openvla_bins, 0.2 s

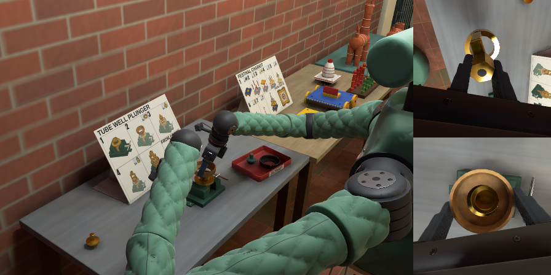R -7 110 1643, -35 77 54, 31 -45 84, 87. L -117 179 1270, -30 76 58, -53 -64 57, 29. Camera 1008, 2 -88 -48

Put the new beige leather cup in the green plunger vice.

128 129 129 128 128 128 180 128 128 128 128 128 128 0
